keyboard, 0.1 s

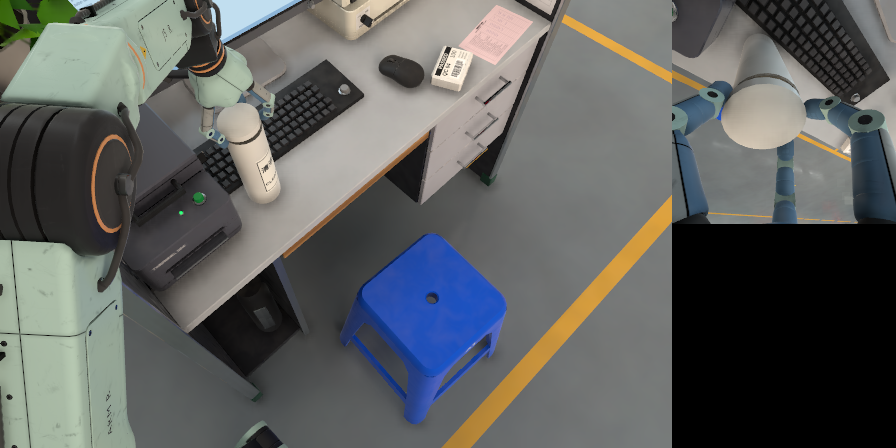R -190 668 544, 12 98 15, 60 -19 77, 62, tips 0 -59 147, 23 15 146, -25 16 146. Camera 1645, -5 89 45, 100 6 0

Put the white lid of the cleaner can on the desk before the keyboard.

> d5 r11 w1 x16
